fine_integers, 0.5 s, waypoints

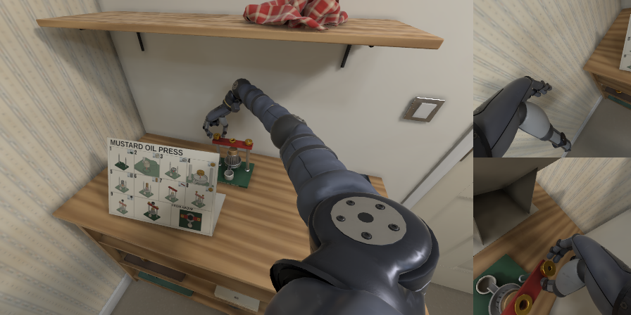R 644 -514 194, -1 1 -100, 77 64 0, 38, tips 15 20 124, 24 73 125, 6 73 125, -10 40 66, -22 39 60. L 556 253 428, 0 0 -100, -100 0 0, 96, tips 15 12 123, 21 -106 124, 4 -106 125, -13 -107 122, -28 -104 102. Base. Head -47 41. Camera 107 -62 669, 51 -55 -66, -73 -68 0
64377,-51386,19425,-13257,-28384,-54,3753,1462,2030,12447,2380,7265,12528,596,7301,12480,-979,4038,6601,-2153,3940,5952,55566,25251,42829,-22213,22206,-13,9600,1508,1201,12308,2107,-10565,12424,401,-10619,12530,-1251,-10691,12154,-2811,-10437,10222,0,0,0,-8212,7160

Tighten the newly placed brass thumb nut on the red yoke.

64418,-51407,19368,-13440,-28359,1,2751,1469,2226,12467,2381,6396,12532,593,6560,12531,-981,4041,6575,-2140,3946,5889,55634,25324,42774,-22219,22211,-13,9600,1507,1201,12308,2107,-10565,12424,401,-10619,12530,-1251,-10691,12154,-2811,-10437,10222,0,0,2,-8187,7154
